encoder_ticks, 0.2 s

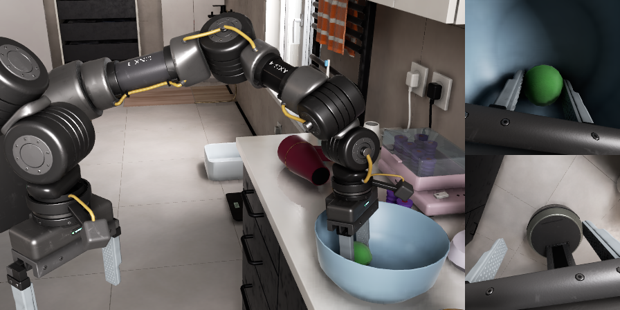R joints 143 -10 -132 100 -29 43 -155, 456 19 140, 0 0 -100, 0 -100 0, 110. L joints -66 142 43 68 -60 25 121, 642 467 25, 15 0 -99, 0 -100 0, 52. Torso joints 616. Camera 912 -280 552, -54 74 -40, 81 59 0
3674,1934,546,3191,1718,2535,279,110,1303,3662,2542,2822,1366,2329,3427,52,616

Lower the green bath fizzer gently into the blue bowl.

3673,1933,546,3189,1718,2537,278,110,1300,3663,2542,2819,1367,2330,3426,68,616
